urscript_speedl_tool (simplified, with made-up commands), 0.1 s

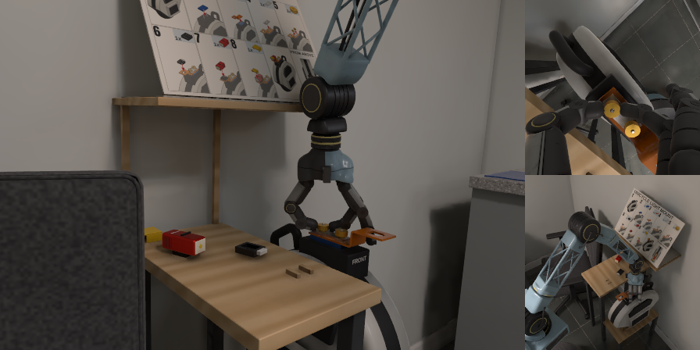R 138 238 827, 4 99 10, 100 -4 -9, 21, tips 0 -24 157, 30 95 176, 0 20 160, -30 95 176. Base. Camera 1059, 1 15 99, 100 -3 0

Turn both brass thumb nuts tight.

speedl(in_tool([0.000, 0.000, 0.000, 0.00, 0.00, 0.00]), a=5)
rq_move(207)
set_thumb([0.000, -0.021, -0.002])
set_index([0.000, 0.089, -0.039])
set_middle([0.000, 0.035, -0.004])
set_ring([0.000, 0.094, -0.042])
set_base([0.000, 0.000, 0.00])
